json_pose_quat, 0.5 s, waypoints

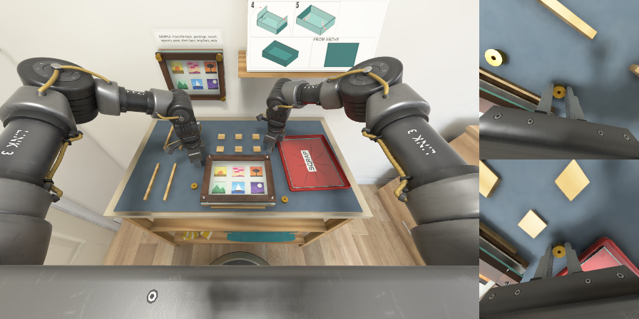R 627 -146 27, 0 0 -100, 86 -51 0, 23. L 543 183 26, 0 0 -100, 95 31 0, 22. Base. Head 0 53. Camera 125 0 595, 61 0 -79, 0 -100 0
{"right": {"position": [0.627, -0.146, 0.027], "rotation": [0.001, -0.869, -0.494, -0.001], "gripper": 0.023}, "left": {"position": [0.543, 0.183, 0.026], "rotation": [0.001, -0.587, -0.810, 0.000], "gripper": 0.022}, "base": [0.000, 0.000, 0.000], "head": [0.001, 0.918]}

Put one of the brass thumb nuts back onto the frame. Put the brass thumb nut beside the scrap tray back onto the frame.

{"right": {"position": [0.627, -0.146, 0.055], "rotation": [0.001, -0.842, -0.539, 0.000], "gripper": 0.000}, "left": {"position": [0.544, 0.183, 0.055], "rotation": [0.002, -0.562, -0.827, 0.001], "gripper": 0.000}}
